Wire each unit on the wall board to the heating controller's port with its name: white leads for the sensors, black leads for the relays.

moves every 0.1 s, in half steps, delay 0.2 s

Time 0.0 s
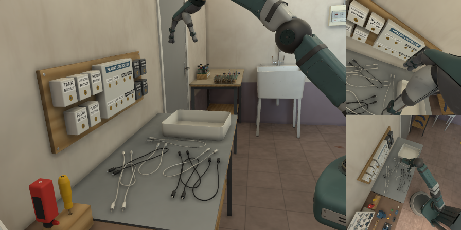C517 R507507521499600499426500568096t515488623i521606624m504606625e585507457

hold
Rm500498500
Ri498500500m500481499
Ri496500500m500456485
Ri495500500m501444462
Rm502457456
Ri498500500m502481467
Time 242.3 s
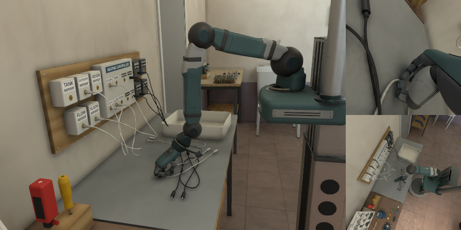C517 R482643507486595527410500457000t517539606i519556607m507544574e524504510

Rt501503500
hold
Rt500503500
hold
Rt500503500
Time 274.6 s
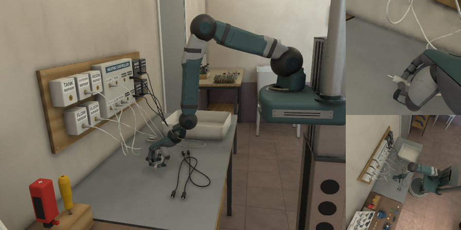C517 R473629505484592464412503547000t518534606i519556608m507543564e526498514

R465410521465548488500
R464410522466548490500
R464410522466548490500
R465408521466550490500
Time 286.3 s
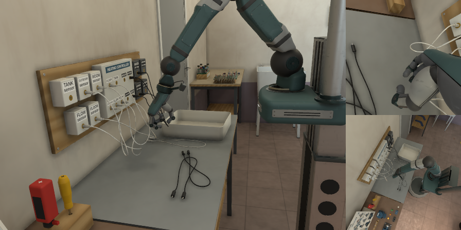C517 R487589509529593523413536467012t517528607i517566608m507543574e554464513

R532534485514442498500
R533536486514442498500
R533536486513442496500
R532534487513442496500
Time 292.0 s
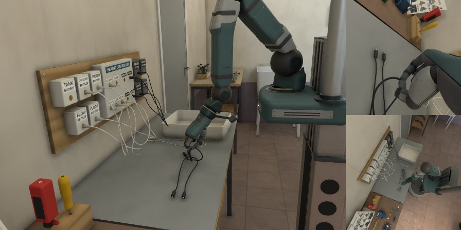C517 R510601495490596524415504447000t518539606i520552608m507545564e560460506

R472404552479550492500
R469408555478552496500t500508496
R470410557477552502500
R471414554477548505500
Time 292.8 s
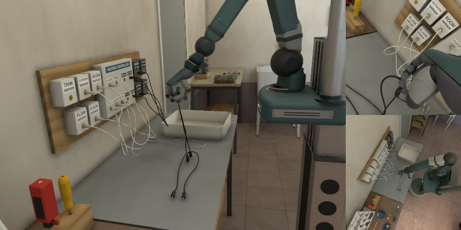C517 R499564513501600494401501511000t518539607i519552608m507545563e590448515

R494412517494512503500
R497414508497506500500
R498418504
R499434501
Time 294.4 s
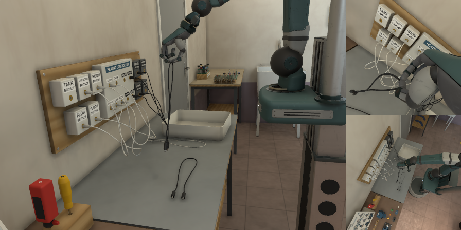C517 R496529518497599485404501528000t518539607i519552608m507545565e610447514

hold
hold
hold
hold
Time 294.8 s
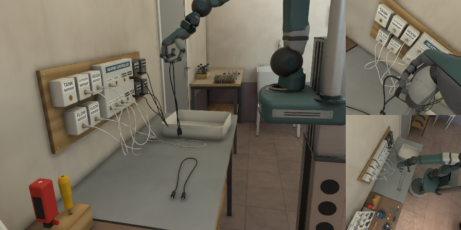C517 R496529518497599485404501528000t518539607i519552608m507545565e610447514

hold
hold
hold
hold
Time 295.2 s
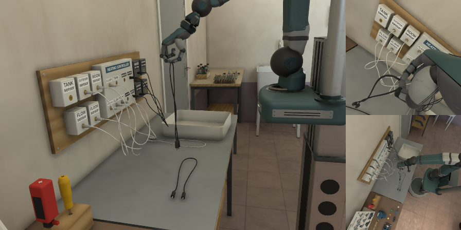C517 R496529518497599485404501528000t518539607i519552608m507545565e610447514

hold
hold
hold
hold
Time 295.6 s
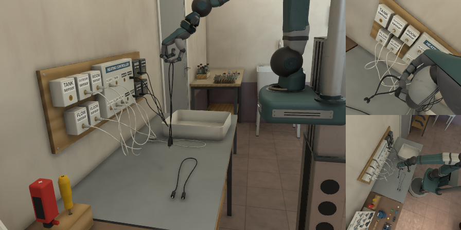C517 R496529518497599485404501528000t518539607i519552608m507545565e610447514

hold
hold
hold
hold
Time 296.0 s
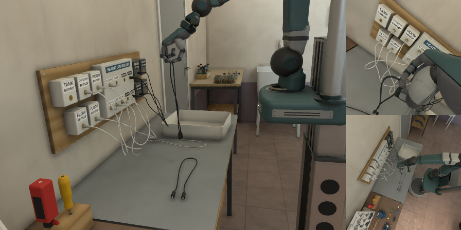C517 R496529518497599485404501528000t518539607i519552608m507545565e610447514

hold
hold
hold
hold
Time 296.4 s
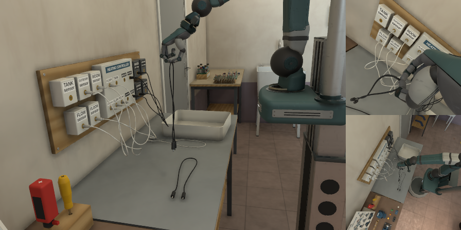C517 R496529518497599485404501528000t518539607i519552608m507545565e610447514

hold
hold
hold
hold
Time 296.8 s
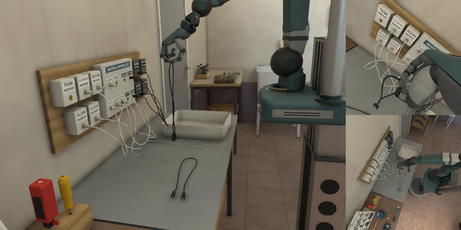C517 R496529518497599485404501528000t518539607i519552608m507545565e610447514

hold
hold
hold
hold
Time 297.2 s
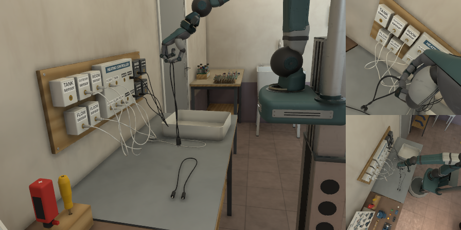C517 R496529518497599485404501528000t518539607i519552608m507545565e610447514

R487508485506488500500
R472516469511476501500
R456524451517464501500
R448530439523456501500
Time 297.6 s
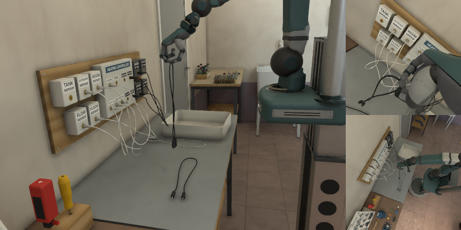C517 R495530517497599487403500525000t518539607i519552608m507545565e608447514

R444534432524450503500
R443536428524450503500t500505497
R442542431525452504500t501506497i501494497m500500499
R449550441524456505500t501507496i501494496
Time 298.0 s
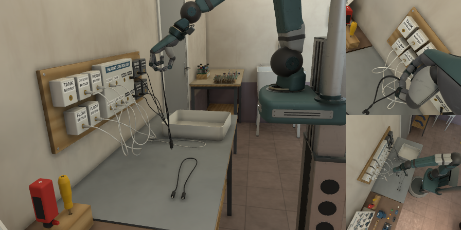C517 R485536506498600502400499494000t518539607i519552608m507545565e595448514

R466564471517470504500i501493496m500500498
R486574502511486503500t500508495i501492495
R501576528506500503500t500507496i501493496
R511574542501508501500i501494496
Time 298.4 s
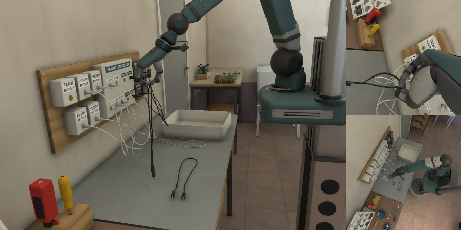C517 R474547496494598518407501464000t518539607i519552608m507545564e579451511

R515574552500512500500t500504498i501496498
R516574559500512500500m500500501
R517574569500514500500
R519572577500516500500m500500502
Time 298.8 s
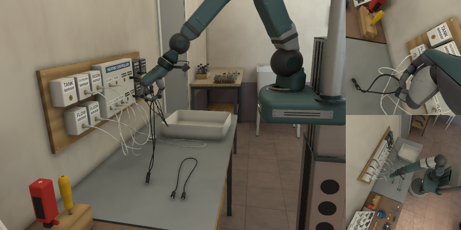C517 R475563505494598520406500467000t518539607i519552608m507545563e572454512

R523572585500520500500
R524572592501520501500
R525570593501520501500t500505497
R525572593500522500500t501506497i501495497m500500499
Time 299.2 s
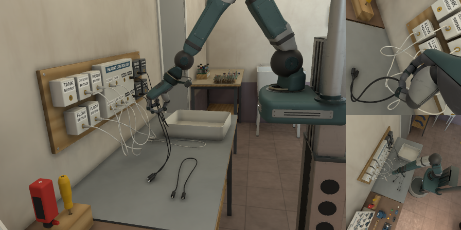C517 R479579520496598520402500479000t518539607i519552608m507544564e563458517

R523574587500520500500t500507496i501494496
R522578583500518500500i501493496
R518582576500518500500t500508495i501493495m500501499
R517586569501516501500
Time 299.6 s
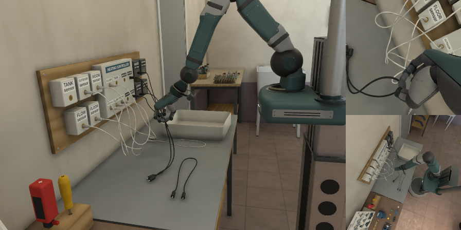C517 R485595539499598520400500494000t518539607i520552608m507545564e554465525

R516592556501512501500i502492495
R513594545500510500500t501508495
R511592536500508500500
R508584530501506501500
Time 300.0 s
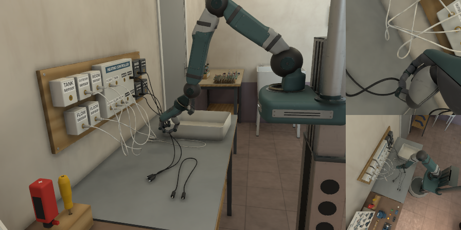C517 R488614553501598520400500506000t518539607i519552608m507545563e542478536

R506564524501504501500
R505544517500504500500
R502522509t501507496i502493496
Rt500505497i501495497
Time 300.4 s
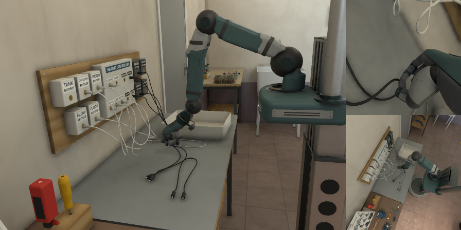C517 R490633560502598521401500511000t518539607i519552608m507545563e533495543

Rt500504498i500496498m500499500
Rm500499501
hold
Rm500500502
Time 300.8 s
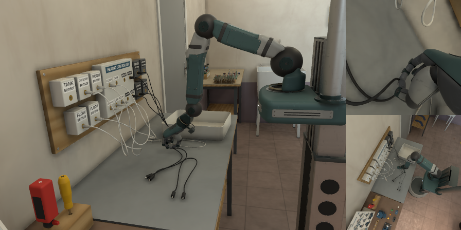C517 R490635560503598520401500512000t518539607i520552608m507545563e533496544

Rt500494508i498506508m499500503
Rt499470518i496532518m499499505
Rt497453516i495550515m499499508
Rt499457508i497542506
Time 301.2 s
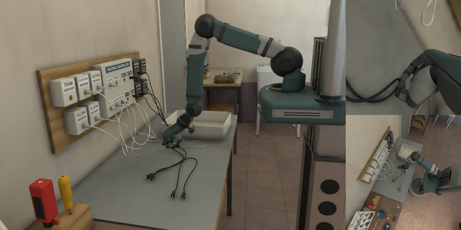C517 R490635560503598520401500512005t518532616i517560618m506544567e533496544

Rt499474499i501522498m500500505
Rt499489498i501509498
Rt499496499
hold
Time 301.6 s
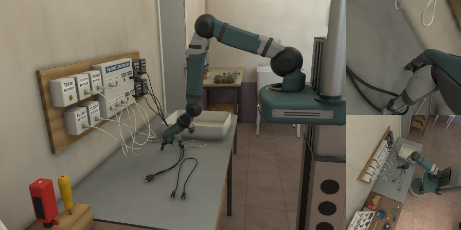C517 R490635560503598520401500512066t516490624i515599626m506543573e533496544

hold
R500478500t500503501i500498501
R501452499t500509502i500491502
R502428496499498499500t500508502i500490503
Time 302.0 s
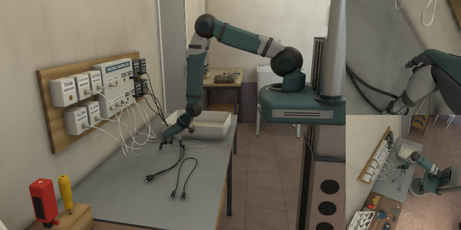C517 R490634560503598520401500512072t515488623i515606623m506543574e533496544

R503418486497496494500t500506501i500493501
R506426456494490481500t500509499i500489495
R512442427489484470500t500510496
R516458407488480460500t500509494i500489488
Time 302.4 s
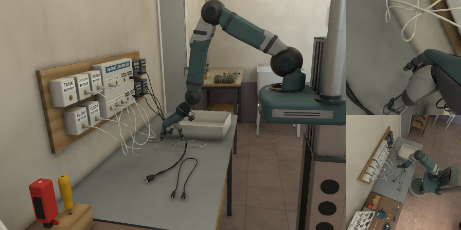C517 R491619558505598520401504510058t515496625i515595626m506543574e540483540

R517470400488478457500t500510488i501489485
R516478407489480461500t500510485i501489488
R512482421493482469500t501512487i502490493
R510488440496486474500t501512493i501491499
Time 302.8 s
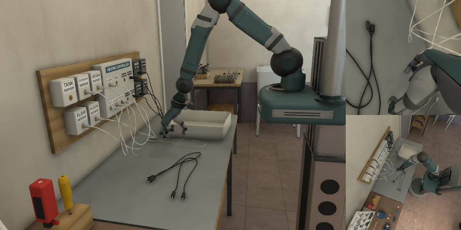C517 R496610539530594514405531494036t516510616i516578611m506543574e545473529

R508492458497490481500t501510498i501495500
R501496477t501509499i500495500
Rt499498499i500499499
R500500497t499498499i500496498m500500498
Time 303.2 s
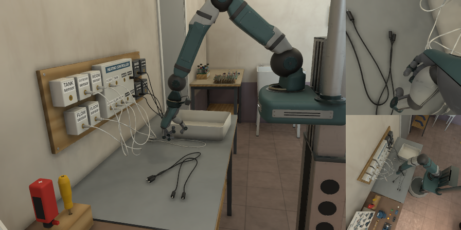C517 R498607528544589515413546484018t517523607i517569608m506543574e545472523

Rt501500500i500498500m500500501
Rt501503500m500500501
Rt501504500
Rt499501500i500498500
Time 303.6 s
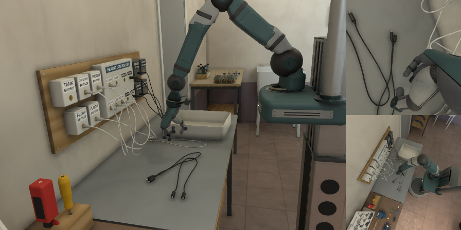C517 R498607527544589515413546484016t517524606i517566607m506543574e545472522

Rt500503499i501495498m500500498
Rt500499500i500499500m500501500
Rt501501500i500501500
Rm500500501
hold
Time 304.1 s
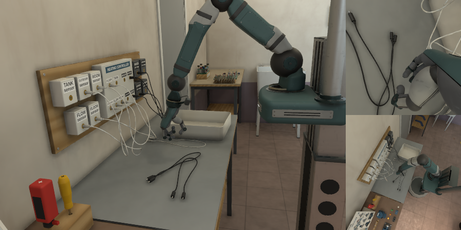C517 R498607527544589515413546484012t517527606i518565607m506544574e545472522

hold
R492510491498508504500
R480522478498518513500
R468534464493528522500
R460540456490534528500
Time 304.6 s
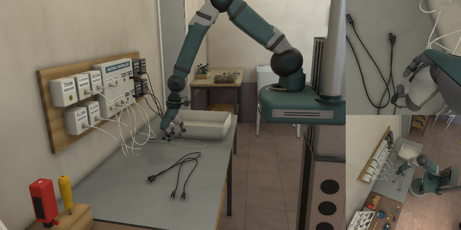C517 R497609525542590512411544487012t518528606i518566608m506543574e544472522

R456546451484538530500t500501500
R454550447481540533500i500499500
R453552445477540534500t499502500i500498500
R453552445471540534500t500501500i500499500
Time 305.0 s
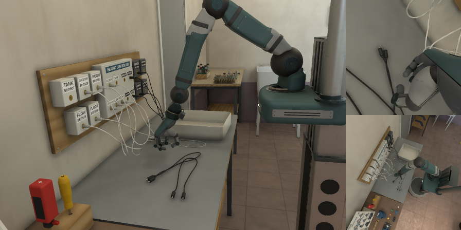C517 R486620514521597493403522512011t518528606i518566608m506543574e536481517

R453552445469538534500
R454554447467536532500
R460550453466530528500
R465544459471524524500t500499500
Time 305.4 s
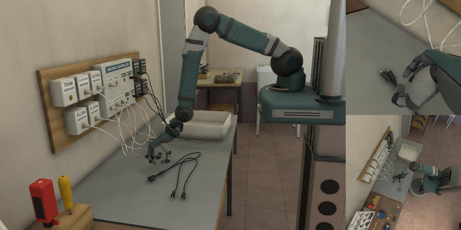C517 R476629503496596472406506533010t518529606i518565608m506543574e530491513

R477540472478516517500t500500501
R488536487487508509500
R496530496496504504500
R499526499t500503499i500497500
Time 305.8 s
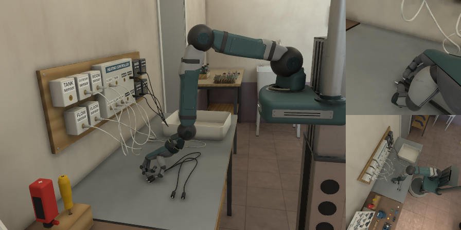C517 R468640495477587457412500548010t518529607i518565608m506543574e523509508

R500518500t500505499i500496500
hold
Rt500503500i500497502
Rt500502500
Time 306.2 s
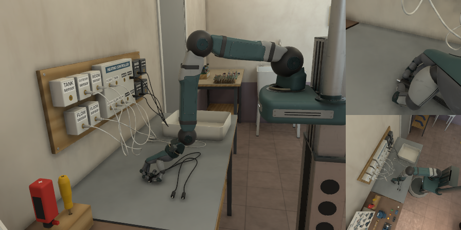C517 R468642495475587457412499548005t518532606i518561606m506543573e522511508

Ri500500502
Rt500500499i500501501
Rt500503497i500498499m500501498
Rt500505497i500496499m500500497
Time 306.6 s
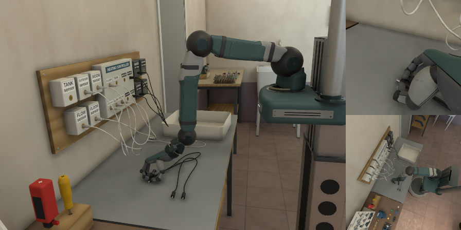C517 R468642495475587457412498548002t518534607i519559606m506543573e522512508

Rm500500497
Rt500507497i500495499m500500497
Rt501507497m500500497
Rm500500497
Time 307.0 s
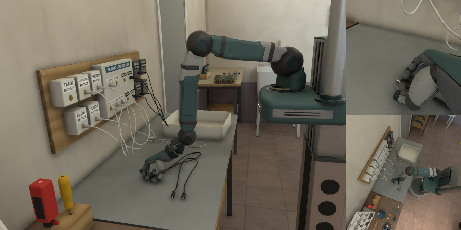C517 R467642495475587457412499548002t518533606i519558605m506544570e522512508

Rm500500497
hold
R506510497m500500497
hold
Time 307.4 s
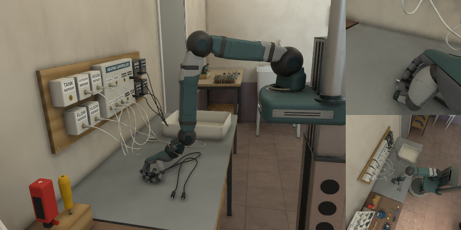C517 R468642495475587457412499548002t518533606i519558605m506544566e522512508

hold
R508488500t500507496m500501498
R507468505499502496500
R488460516503502494500t500506497i501495499
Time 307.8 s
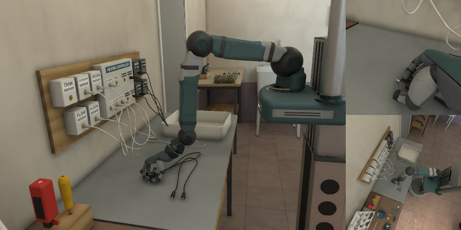C517 R468641495476587457412500548002t518534606i519558606m506544564e522510508

R469468528507500493500t500504498i501497499
R453486537510498493500t500503499m500500501
R450504537510496493500m500500502
R463522528509498495500
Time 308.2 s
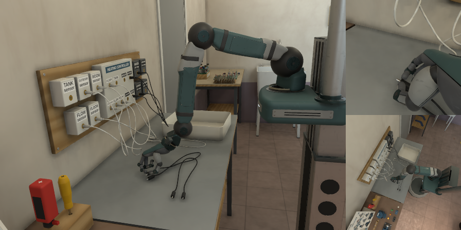C517 R464635499479589459412501548003t518534606i519559607m506545562e524505510

R477534516504498499500
R488538505
R496534501i500498499
R500520500t500501500i500499500
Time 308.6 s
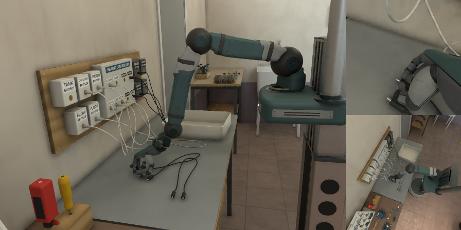C517 R457641504482591464412501547003t518534606i519558607m506545564e522509513

R503514500t500498500i500501500
Rt499496501i500503500
Rt499494501i499506500
Rt499493502i499508501m500499504
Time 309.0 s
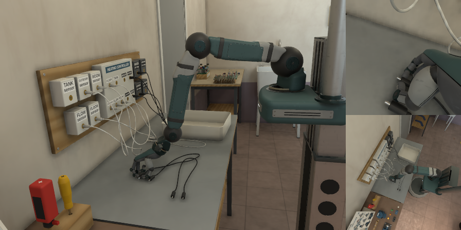C517 R457643504482591464412501547004t519533606i519559607m506545564e521513513

Rt498493502i498508502m500500506
Rt498493502i498506502m500500506
R503502500i498505501m500500506
R506482500t498495501i499504501m500499504
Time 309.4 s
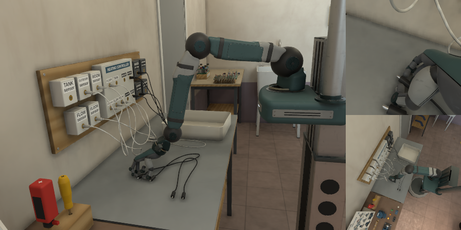C517 R457643504482591464412501547012t518528606i518566607m506544570e521513513

R514460503499502501500t499500500i500499500
R545452511493508504500t500505498i501494498m500500499
R577458516488516505500t501509497i501491497m500500497
R590468518485518508500t500501500i500499500m500500501
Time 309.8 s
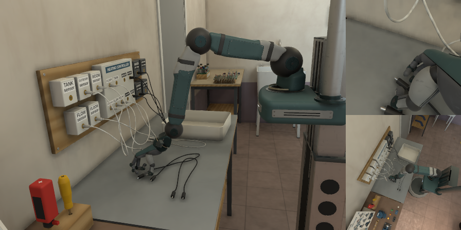C517 R461637505480590462413501549014t517526606i517567607m506544573e523506514

R587474518487518509500t500502500i500499500m500500501
R570480515490514507500t500497502i499503502m500500502
R549486509493510504500m500500501
R525494504
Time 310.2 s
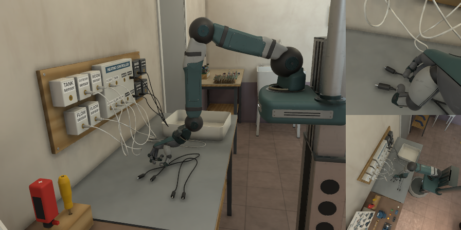C517 R478630509469585457420501559009t517530606i518564607m506543573e526499517

R508500500499502501500t500499500i500501500m500500501
hold
hold
R485508489507490496500
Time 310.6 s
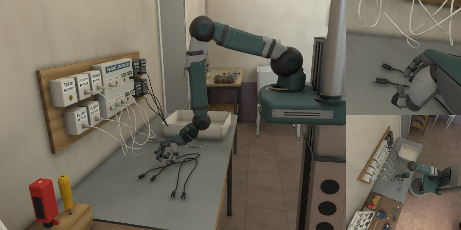C517 R482630510467584457421501561012t517528607i517566608m506543574e526499517

R469518477515480492500
R458528468519474488500
R455532465522470488500
R464532473517476492500
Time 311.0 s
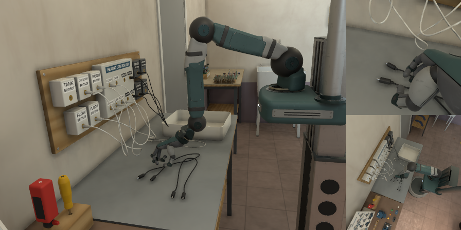C517 R476634506477589461414500551012t517528606i518566607m506543574e525501514

R477532483512484495500
R488532492
R496526498501498499500t500505500i500495500
R500514500
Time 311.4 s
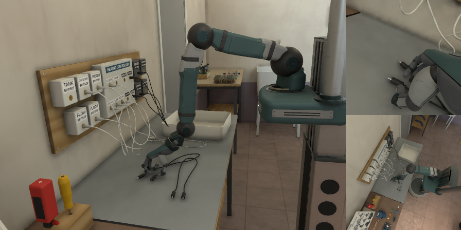C517 R471641502486593467408500539012t517528606i518566607m506543574e523506511

R500504500
Ri500495500
Rt500501500i500495500
Rt500502500
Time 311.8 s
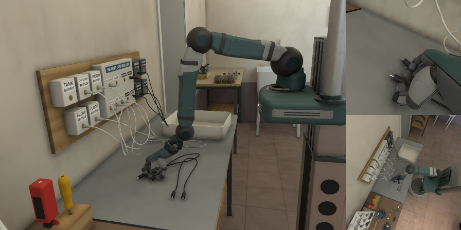C517 R471643502486593467408500539005t517532606i518561608m506543574e523508511

Rt500499499i500499499
Rt501502498i501498498m500500499
Rt501505497i501495497m500500497
Rt501506497
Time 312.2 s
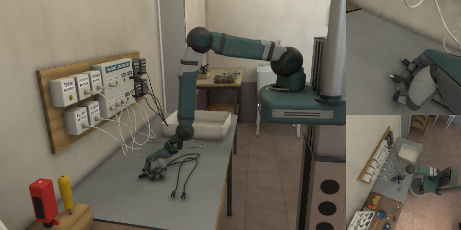C517 R471643502486593467408500539004t517532606i518559608m506543574e523508511

Rt501506498i501494498m500500497
Ri501494498m500500497
Rt500506498m500500497
Rt500507497i501493497m500500497
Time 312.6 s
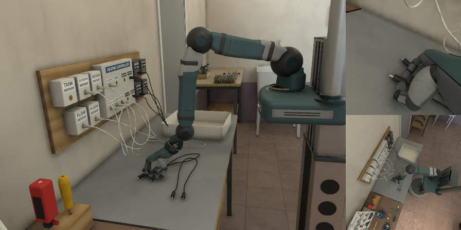C517 R471643502486593467408500539001t518534606i519557607m506543571e523508511

Rm500500497
hold
R500496500m500500497
R500488500
